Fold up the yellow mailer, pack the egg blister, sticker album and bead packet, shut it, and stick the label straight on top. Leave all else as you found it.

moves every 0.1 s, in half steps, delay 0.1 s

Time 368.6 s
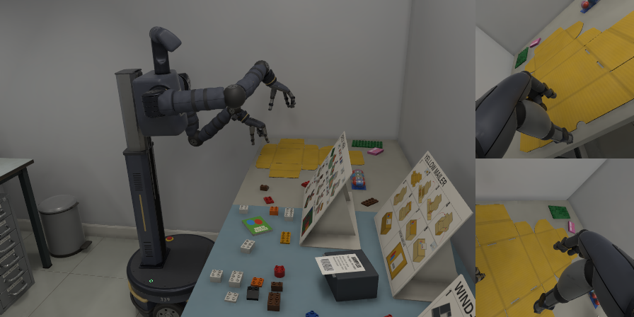C521 R548614712500600498589500545094t515492624i521598627m504602626r488603622l472601604e495581629 L523663732518598496404518519049t515498626i515411628m506457574r490460566l478461559e434666769

R514544496501464497500t500514502i500498500m500497500 L495502491t500496500
R516548495499464498500t500502500i500503499m500500499r500498500l500501500 L495502491499502503500t500494500i500499499
R515552498500464500500t500511502i500498501m500497501 L493502493t500495498i500488499
R516558499500464500500t500494499i500501499m500499500r500498500 L495500496t500495495
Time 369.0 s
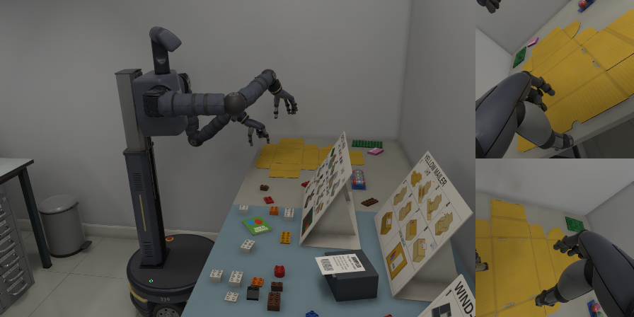C521 R551623712502600498574500567083t515501626i521598626m504600625r488601622l472599605e494589627 L522664730516599496403517519051t515498624i515409626m506457574r490460566l478462560e434666768

R517562497500466500500t500503500i500498500m500497500r500499500 L495502496t500495493
R518564496499468498500t500494498i500503499m500499500r500499500 L497502495501500502500t500496494
R520568495499468498500i500504498l500499500 L499502494t500495492e507498507
R522578494501466497500 L499502494t500495491e508496514
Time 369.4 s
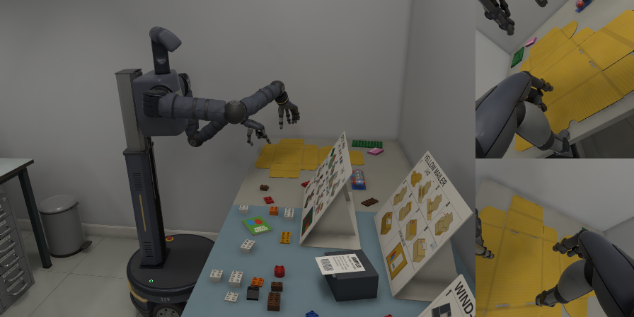C521 R555636711502600498554500584081t515500625i521595627m504598625r488600622l472600605e494597629 L521664729515599496403516520049t515491618i515399625m506457574r490460567l478462560e434667768

R525590494499466498500 L499504494501500502500t500494494i500502501
R526592496499468498500 L497508488t500490498i500517503m500500498r500500498l501499498
R524586497500470500500e496526559 L496512479501500502500t501498497i500502500m500500501r500500499l501499500e501500494
R517564497499480498500t500505501i500506498m500499500e498510546 L496512479i500506499m500500501e504498502
